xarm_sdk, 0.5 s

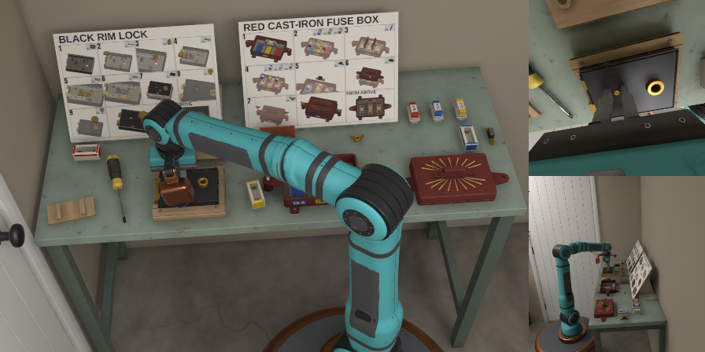R 232 546 60, 0 0 -100, 36 -93 0, 17. Camera -770 -70 1521, 58 22 -78, 31 -95 -4
arm.set_servo_cartesian([232.2, 546.2, 60.3, -180.0, 0.2, 21.3])
arm.set_gripper_position(134)

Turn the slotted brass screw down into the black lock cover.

arm.set_servo_cartesian([232.3, 545.7, 59.9, -180.2, 0.1, 53.4])
arm.set_gripper_position(3)
